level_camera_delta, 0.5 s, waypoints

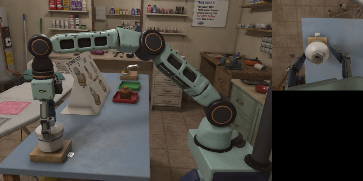R -283 365 639, 0 100 1, -23 -1 97, 102. Base. Camera 1329, 1 32 95, 100 -3 0

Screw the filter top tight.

R500500500500500500461 B500500500
